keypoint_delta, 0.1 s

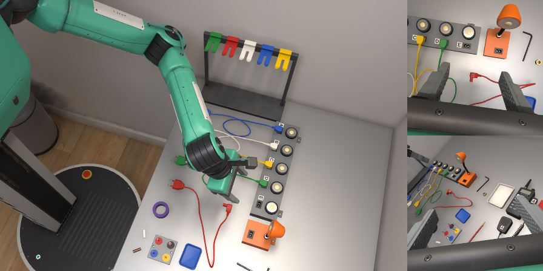R -151 943 -37, 71 47 52, 45 27 -85, 110. L 73 1014 360, 42 90 -7, -32 8 -94, 70. Camera 1257, -2 89 45, 100 2 0

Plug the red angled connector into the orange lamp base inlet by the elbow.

R500526500 L500526499
